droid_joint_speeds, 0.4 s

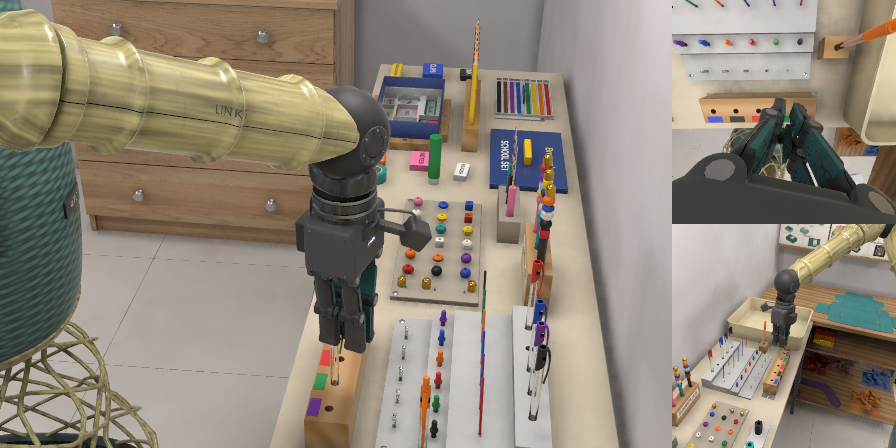R joints 157 47 24 124 -60 -65 70, 583 -301 137, 1 0 -100, -41 -91 -1, 9. Torso joints 463. Camera 598 -1084 744, -3 85 -52, 100 3 0

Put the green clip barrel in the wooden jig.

[0.00, -0.02, -0.03, 0.01, 0.00, 0.03, 0.15, 0.81, 0.000]
